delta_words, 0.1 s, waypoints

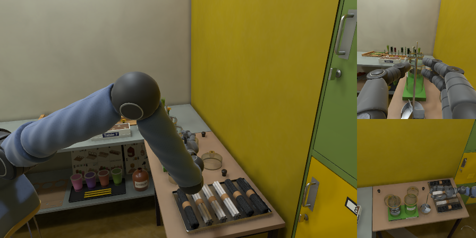R -8 571 1120, -22 1 97, 98 0 22, 26, tips 0 -25 176, 15 23 178, -15 23 178. Base. Camera 1603, -1 39 92, 100 2 0

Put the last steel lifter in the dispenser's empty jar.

R left 4 down 12 away 18 tipaway 0t500500500i500500500m500500500 B500500500
